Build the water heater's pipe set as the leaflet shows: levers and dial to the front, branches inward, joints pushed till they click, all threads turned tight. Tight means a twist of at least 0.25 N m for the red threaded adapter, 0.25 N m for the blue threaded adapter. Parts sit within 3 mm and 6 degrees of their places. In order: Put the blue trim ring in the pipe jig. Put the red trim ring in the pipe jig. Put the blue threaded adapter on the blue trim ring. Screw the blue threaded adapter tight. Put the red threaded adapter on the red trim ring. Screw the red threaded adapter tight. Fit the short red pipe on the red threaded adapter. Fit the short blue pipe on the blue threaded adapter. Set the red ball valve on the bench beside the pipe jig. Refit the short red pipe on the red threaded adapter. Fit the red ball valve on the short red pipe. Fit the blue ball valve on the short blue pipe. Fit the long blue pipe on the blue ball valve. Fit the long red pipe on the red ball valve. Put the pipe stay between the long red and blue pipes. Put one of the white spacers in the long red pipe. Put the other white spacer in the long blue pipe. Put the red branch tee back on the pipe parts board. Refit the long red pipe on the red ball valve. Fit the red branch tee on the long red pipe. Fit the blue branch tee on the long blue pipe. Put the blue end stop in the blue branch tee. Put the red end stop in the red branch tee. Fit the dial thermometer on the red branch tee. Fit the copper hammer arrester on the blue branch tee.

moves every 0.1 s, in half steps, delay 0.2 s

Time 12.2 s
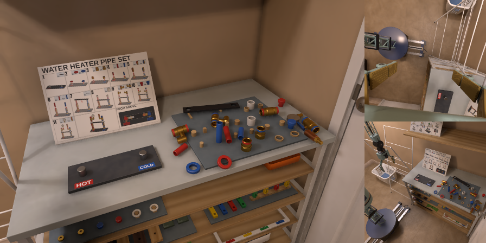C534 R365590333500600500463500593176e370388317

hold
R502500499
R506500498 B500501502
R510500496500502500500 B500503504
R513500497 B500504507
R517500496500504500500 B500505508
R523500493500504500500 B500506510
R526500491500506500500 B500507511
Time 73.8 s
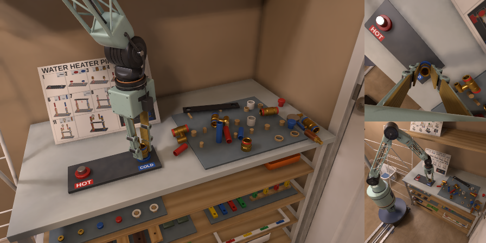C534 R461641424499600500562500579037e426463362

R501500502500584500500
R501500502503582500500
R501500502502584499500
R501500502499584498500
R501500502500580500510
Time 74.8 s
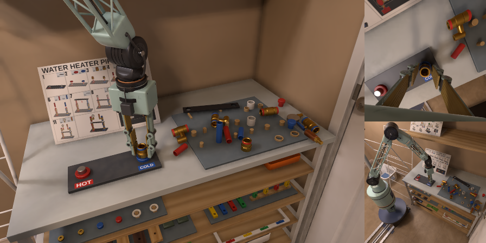C534 R461642424500600500596500473045e426463362

R500500500500438500500
R500500500500420500500
R500500500500418500500
R500500500500416500500
R500500500500416500500
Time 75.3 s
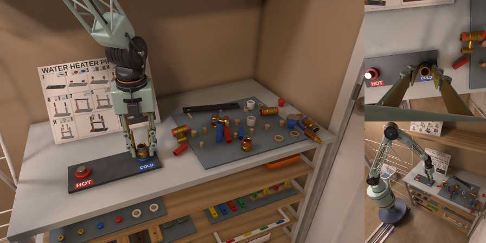C534 R461642424500600500595500531045e426463362

R500500500500416500500
R500500500500418500500
R500500500500418500500
R500500500500418500500
R500500500500416500500
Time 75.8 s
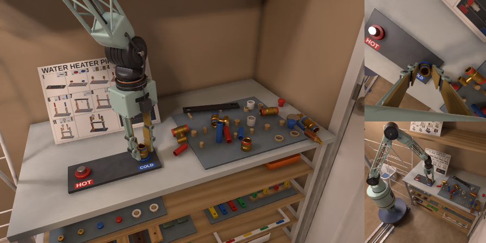C534 R461642424500600500553500585045e426463362

R500500500500416500500
R500500500500418500500
R500500500500418500500
R500500500500416500500
R500500500500416500500
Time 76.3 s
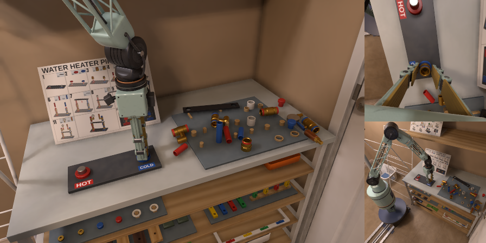C534 R461642424500600500479500598045e426463362

R500500500500418500500
R500500500500418500500
R500500500500418500500
R500500500500416500500
R500500500500418500500
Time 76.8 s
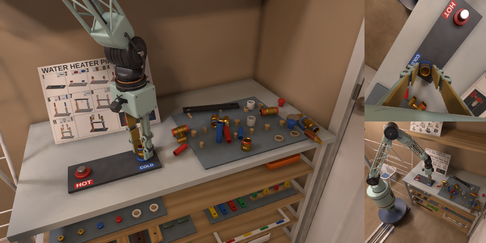C534 R461642424500600500413500549045e426463362

R500500500500418500500
R500500500500416500500
R500500500500416500500
R500500500500418500500
R500500500500418500500
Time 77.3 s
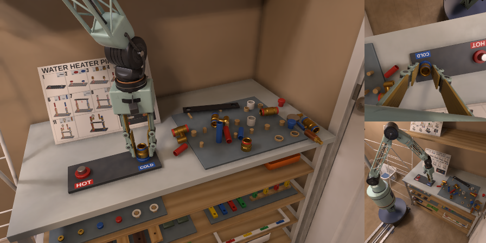C534 R461642424500600500402500482045e426463362

R500500500500418500500
R500500500500416500500
R500500500500418500500
R500500500500418500500
R500500500500418500500
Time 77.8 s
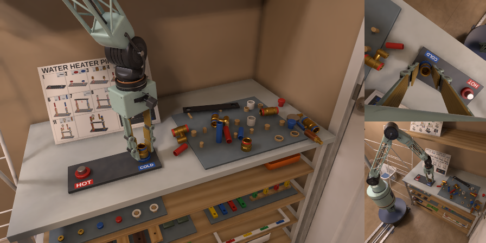C534 R461642424500600500441500419045e426463362

R500500500500438500500
R500500500500470500500
hold
R500500500500502500485
hold
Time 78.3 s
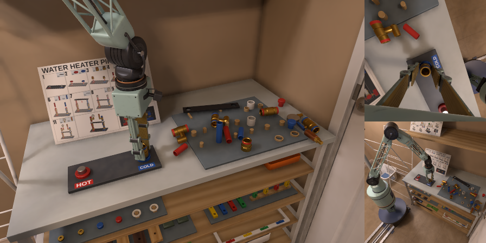C534 R461642424500600500482500402045e426463362

hold
hold
hold
hold
hold
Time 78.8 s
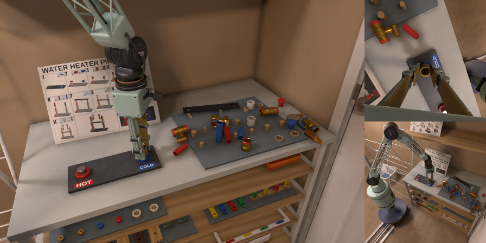C534 R461642424500600500481500402037e426463362

hold
R501500502500534500500
R501500502500568500500
R501500502500584500500
R501500502500584500500
R501500502500584500500
R501500502500584500500
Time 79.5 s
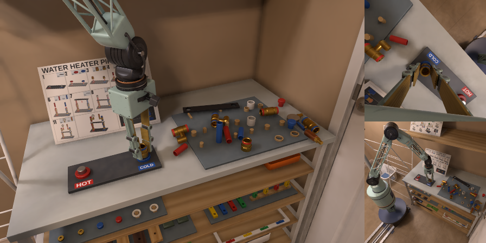C534 R461642424500600500433500426037e426463362

R501500502500584500500
R501500502500584500500
R501500502500584500500
R501500502500586500500
R501500502500586500500
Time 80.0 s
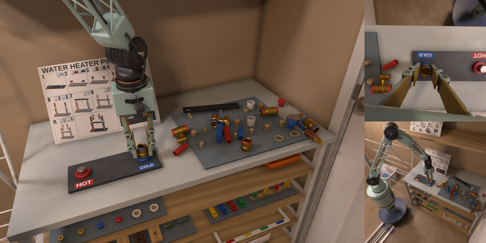C534 R461642424500600500400500493037e426463362

R501500502500584500500
R501500502500584500500
R501500502500584500500
R501500502500584500500
R501500502500584500500
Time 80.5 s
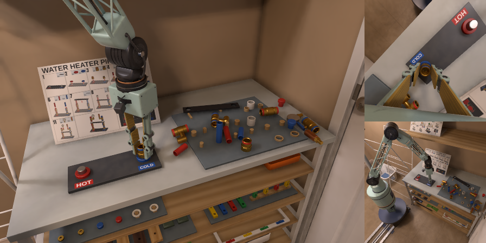C534 R461642424500600500423500564037e426463362

R501500502499584498500
R501500502499586498500
R501500502500586500500
R501500502500584500500
R501500502500584500500
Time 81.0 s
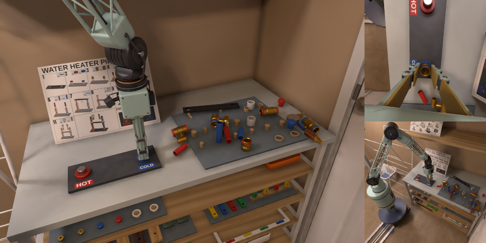C534 R461642424500600500490500600037e426463362

R501500502500584500500
R501500502500584500500
R501500502500584500500
R501500502500584500500
R501500502500584500500
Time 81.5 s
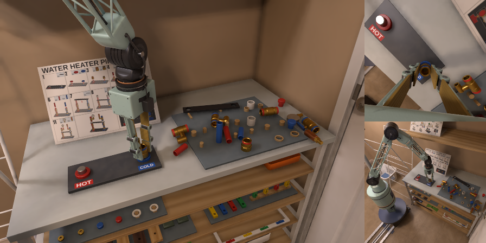C534 R461642424500600500562500579037e426463362

R501500502500586500500
R501500502500584500500
R501500502500584500500
R501500502500584500500
R501500502500582500510
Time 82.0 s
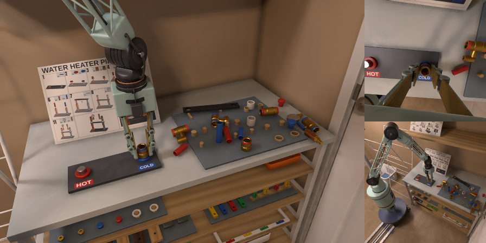C534 R461642424500600500599500514037e426463362

R501500502500558500508
hold
R500500500500504500500
R500500500500498500500
R500500500500472500500
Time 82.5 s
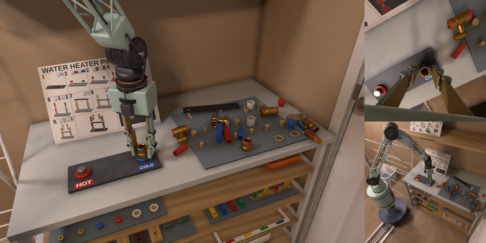C534 R461642424500600500596500473045e426463363

R500500500500440500500
R500500500500420500500
R500500500500416500500
R500500500500416500500
R500500500500416500500
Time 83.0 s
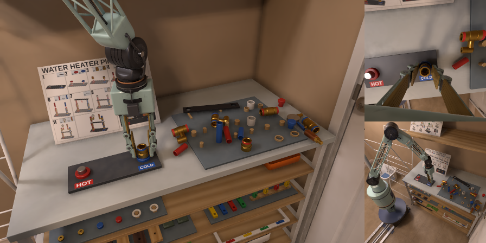C534 R461642424500600500597500524045e426463363

R500500500500416500500
R500500500500418500500
R500500500500418500500
R500500500500418500500
R500500500500416500500
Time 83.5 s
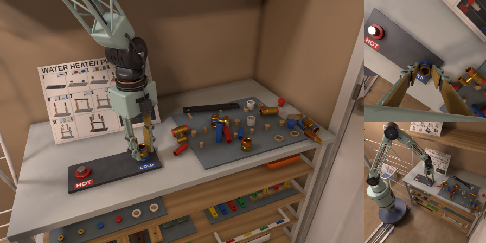C534 R461642424500600500553500585045e426463363

R500500500500416500500
R500500500500418500500
R500500500500418500500
R500500500500418500500
R500498500500418500500
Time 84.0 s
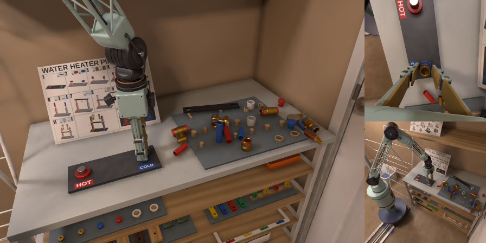C534 R461642424500600500479500598045e426463363

R500498500500416500500
R500500500500416500500
R500502500500418500500
R500500500500418500500
R500500500500416500500
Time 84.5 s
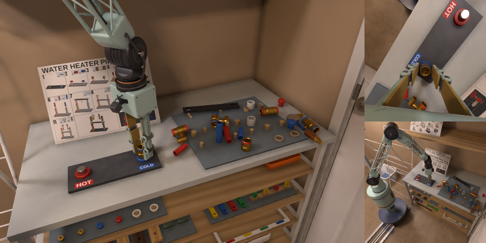C534 R461642424500600500417500556045e426463363

R500500500500416500500
R500500500500418500500
R500500500500418500500
R500500500500418500500
R500500500500416500500
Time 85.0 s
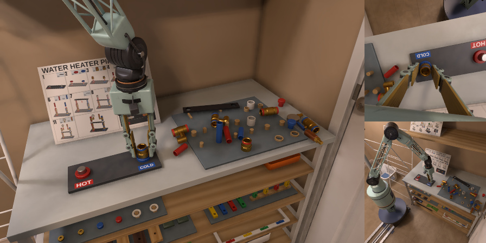C534 R461642424500600500403500475045e426463362

R500500500500418500500
R500500500500416500500
R500500500500416500500
R500500500500418500500
R500500500500418500500
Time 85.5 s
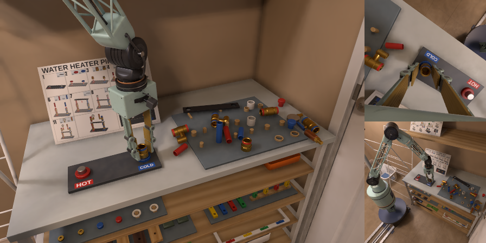C534 R461642424500600500442500419045e426463363

R500500500500438500500
R500500500500472500500
R500500500500494500500
R500500500500500500481
hold
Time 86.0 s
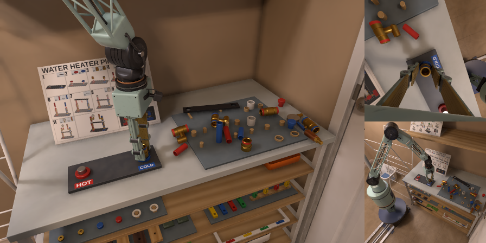C534 R461642424500600500481500402045e426463363

hold
hold
hold
hold
hold
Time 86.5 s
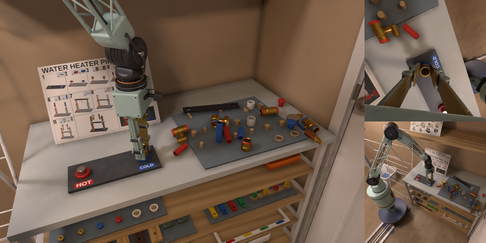C534 R461642424500600500481500402037e426463363

hold
R501500502500534500500
R501500502500568500500
R500500503500584500500
R500500503500584500500
R500500503500584500500
R501500502500586500500
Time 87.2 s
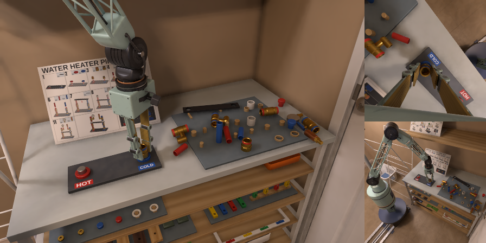C534 R461642424500600500439500421037e426463363

R501500502500586500500
R501500502500584500500
R500500503500584500500
R500500503500584500500
R500500503500584500500
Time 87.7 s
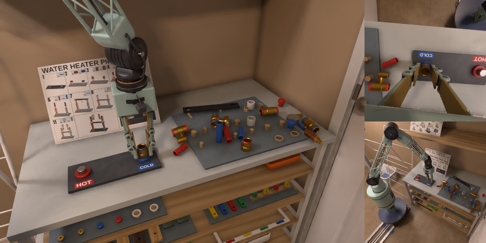C534 R461642424500600500401500486037e426463363

R501500502500584500500
R501500502500584500500
R501500502500584500500
R501500502500584500500
R501500502500584500500
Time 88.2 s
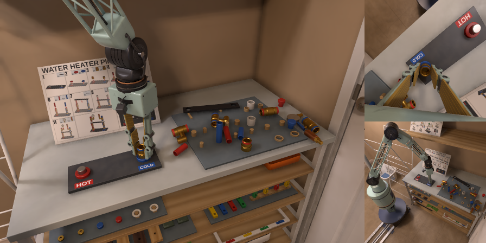C534 R461642424500600500419500558037e426463363

R501500502500584500500
R501500502499586498500
R501500502499584498500
R501500502500584500500
R501500502500584500500
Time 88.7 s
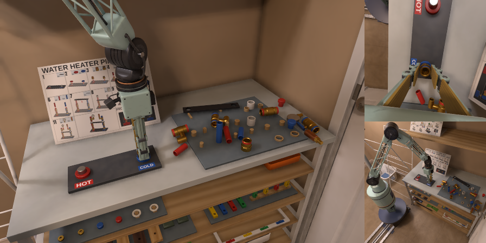C534 R461642424500600500482500598037e426463363

R501500502500584500500
R501500502500584500500
R501500502500586500500
R501500502500584500500
R501500502500584500500
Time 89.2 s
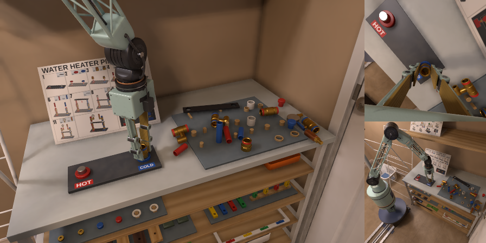C534 R461642424500600500555500583037e426463363

R501500502500584500500
R501500502500584500500
R501500502500586500500
R501500502500588500500
R501500502502582499500
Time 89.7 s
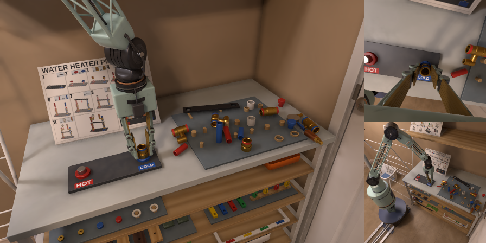C534 R461642424500600500598500522037e426463363

R502500499502560499500
R502498499502528499500
R500498500500508500500
hold
R500498500500502500511
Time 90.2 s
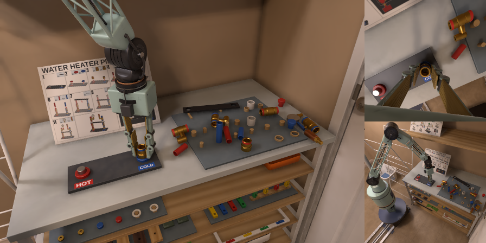C534 R461642424500600501597500474037e426463363

hold
hold
R500500500
R500500500
R500486500
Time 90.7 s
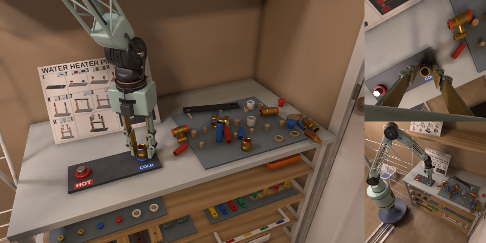C534 R461642424500600500596500473048e426463362

R500468500
R506440500500496500500
R513422502498490501504
R530414504498480501500
R548418504498472501500
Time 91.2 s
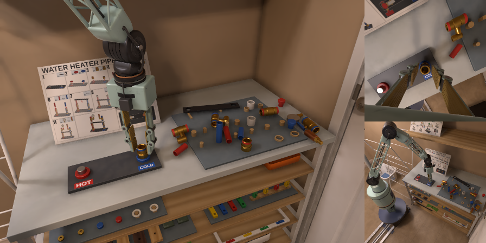C534 R461633425500600501597500475048e423458356

R572432507498466501500
R587446509500464500500
R603466512499462498500
R608478509499462498500
R614494513499462498500
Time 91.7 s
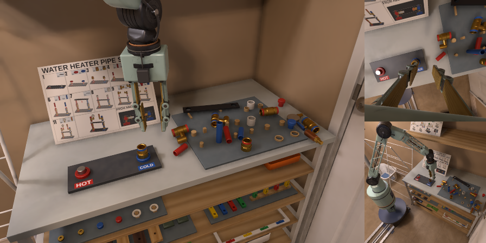C534 R478614426499600501600500503052e429456350

R614502513499462498500
R614512513500462497500
R613518511502462496500
R613524511502462496500
R610528511502462496500
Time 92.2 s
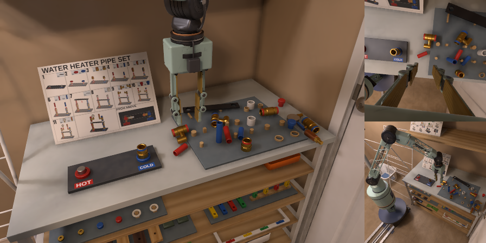C534 R507613429498600500593502537052e446467354

R608536512502460496500
R607540511502462496500
R604548510500464494500
R599552510502464496500
R580554507502472496500
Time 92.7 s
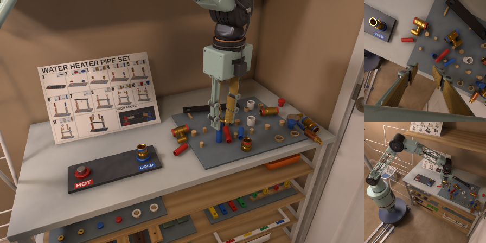C534 R535621432498600500575502566052e464483360

R563554506502484496500
R535546504503492495500
R518536503
R506520498
R503510500
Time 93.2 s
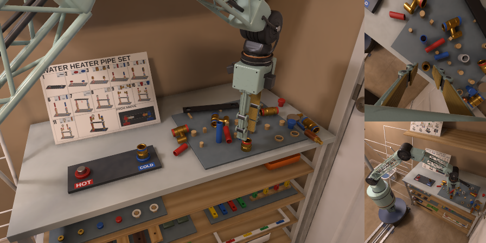C534 R551633434498600500562501579052e475495363

R499502498500500497500
R500500500
R500502500
R500510500
R500524500
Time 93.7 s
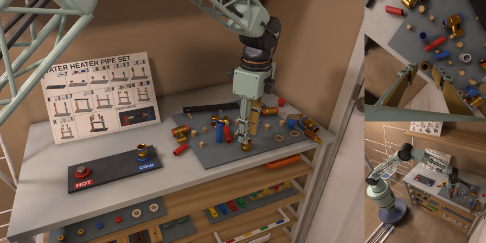C534 R551635434500600500562500579052e474495363

R502536499
R502538499
R500532500
R500528500
R499522498
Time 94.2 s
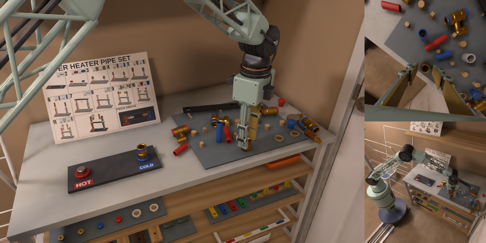C534 R552642434500600500562500579052e476499365

R500516500
R500508500
hold
hold
R501498502500500500473
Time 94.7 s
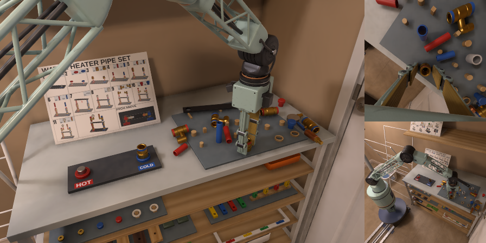C534 R551646433500600500562500579052e477500366

R500500500
R500500500
hold
hold
hold
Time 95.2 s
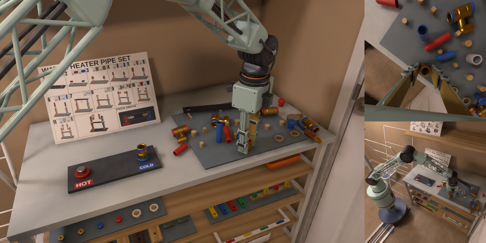C534 R551646433500600500562500579037e477500366

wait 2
R500482500
R497460500500498500500
R487434498500490500500
R475422495500478500500
R458424491498464501500
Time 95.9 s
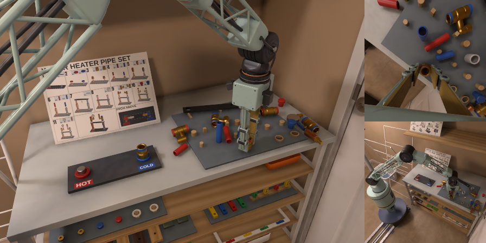C534 R551641433500600500561499580037e475496364

R443434489500452503500
R434450488500442503500
R427456486498438501500
R422464486497436503500
R420472484497436503500
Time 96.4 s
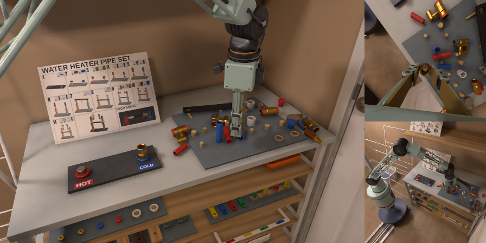C534 R536623431501600502518498598037e462480358

R418478484497436503500
R416482482497436503500
R418484484497436503500
R416488485498436504500
R416490482498438504500
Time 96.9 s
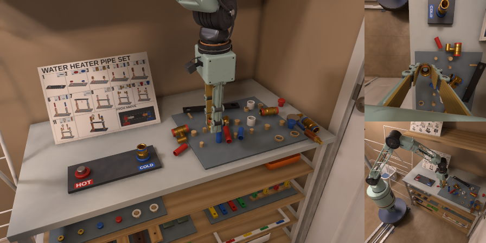C534 R517618427501600501466499594037e448467353

R416492482498436504500
R415496484498436501500
R416498485498438501500
R415500484497438503500
R416500482498436504500
